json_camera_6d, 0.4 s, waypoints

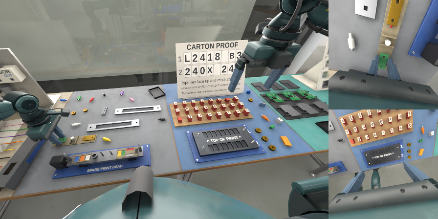R 264 -73 393, 0 71 71, 99 -10 10, 110. L -444 126 548, 0 71 70, 14 70 -70, 23. Base. Head -8 45. Camera 1301, 0 -71 -71
{"right": {"position": [0.264, -0.073, 0.393], "rotation": [-0.139, -0.700, 0.700, 0.990, -0.098, 0.099], "gripper": 0.110}, "left": {"position": [-0.444, 0.126, 0.548], "rotation": [0.991, -0.094, 0.100, 0.137, 0.697, -0.704], "gripper": 0.023}, "base": [0.000, 0.000, 0.000], "head": [-0.141, 0.785]}

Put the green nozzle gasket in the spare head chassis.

{"right": {"position": [0.264, -0.073, 0.393], "rotation": [-0.139, -0.700, 0.701, 0.990, -0.098, 0.099], "gripper": 0.110}, "left": {"position": [-0.432, 0.095, 0.512], "rotation": [0.990, -0.094, 0.101, 0.138, 0.696, -0.704], "gripper": 0.018}, "base": [0.000, 0.000, 0.000], "head": [-0.140, 0.785]}
